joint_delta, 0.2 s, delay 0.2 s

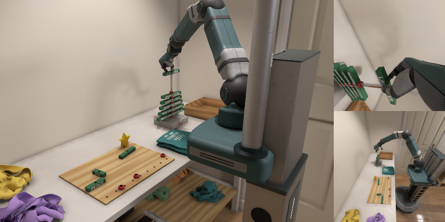R joints 33 33 87 13 -44, 631 -388 1068, 2 -51 -86, 100 0 2, 6, tips 15 33 124, 15 62 125, 6 45 63. Torso joints 647. Base. Camera -283 837 1371, 57 -75 -33, -80 -61 0

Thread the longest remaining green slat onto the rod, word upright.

R500502501497500494t501509497i501492497m500500500 B500500500
